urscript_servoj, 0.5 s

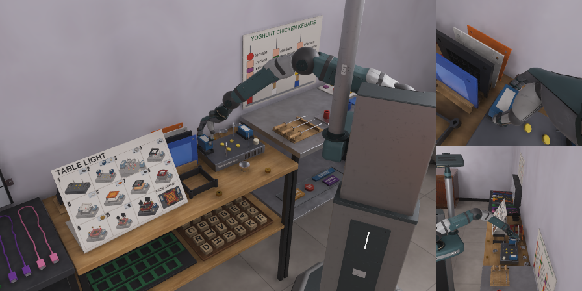R joints -89 68 64 13 36, 35 737 98, -35 6 -93, 47 87 -12, 63, tips 16 5 124, 21 83 125, 5 83 124. Torso joints 733. Base. Camera -1278 0 1033, 75 38 -54, 44 -90 -3
servoj([-1.5614, 1.1820, 1.1178, 0.2306, 0.6242])
rq_move(86)
set_thumb([0.016, 0.005, 0.124])
set_index([0.021, 0.083, 0.125])
set_middle([0.005, 0.083, 0.124])
set_torso([0.733])
set_base([0.000, 0.000, 0.0000])

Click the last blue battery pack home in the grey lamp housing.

servoj([-1.5625, 1.1916, 1.1183, 0.2130, 0.6126])
rq_move(126)
set_thumb([0.020, 0.063, 0.106])
set_index([0.020, 0.046, 0.115])
set_middle([0.005, 0.063, 0.120])
set_base([0.000, 0.000, 0.0004])
